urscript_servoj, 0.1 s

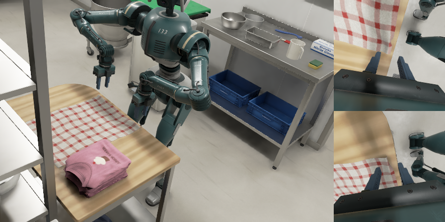R joints 77 50 -105 135 61 -79 1, 303 -159 875, 10 0 -100, -100 1 -10, 44. L joints 72 50 -99 135 61 -82 -1, 298 156 877, 8 0 -100, -100 0 -8, 45. Torso joints 424. Base. Camera 1255 1126 1892, -62 -52 -58, -71 69 14
servoj([1.3446, 0.8660, -1.8257, 2.3608, 1.0572, -1.3787, 0.0107]) # right
rq_move(153) # right
servoj([1.2605, 0.8651, -1.7325, 2.3634, 1.0607, -1.4383, -0.0180]) # left
rq_move(151) # left
set_torso([0.424])
set_base([0.000, 0.000, 0.0000])

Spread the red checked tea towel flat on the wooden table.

servoj([1.3558, 0.8569, -1.8113, 2.3065, 1.1035, -1.3674, -0.0397]) # right
servoj([1.2727, 0.8553, -1.7170, 2.3068, 1.1074, -1.4288, -0.0686]) # left
